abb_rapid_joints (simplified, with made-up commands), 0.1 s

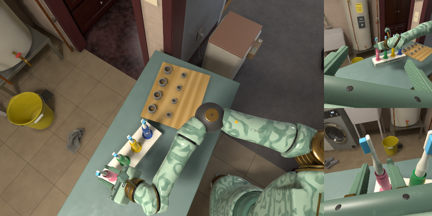R joints 100 18 -100 84 53 -95 -55, 707 -118 1030, 87 -26 -41, -29 -96 0, 34. L joints 16 62 24 136 -89 54 -42, 427 233 1208, 60 -79 -7, -78 -57 -28, 110. Torso joints 291. Base. Camera 487 -94 1781, 7 -35 -93, -99 -11 -3
T_ROB_R: MoveAbsJ [99.5,18.1,-100.1,84.3,52.9,-94.7,-55.0], v10, fine, tool0;
T_ROB_R: g_MoveTo 33.9;
T_ROB_L: MoveAbsJ [15.5,61.6,23.8,136.3,-88.9,53.7,-41.9], v10, fine, tool0;
T_ROB_L: g_MoveTo 110.0;
Set_torso [290.6];
Set_base [0.0,0.0,0.0];

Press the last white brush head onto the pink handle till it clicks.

T_ROB_R: MoveAbsJ [98.9,14.8,-99.1,80.1,56.2,-100.7,-51.4], v200, fine, tool0;
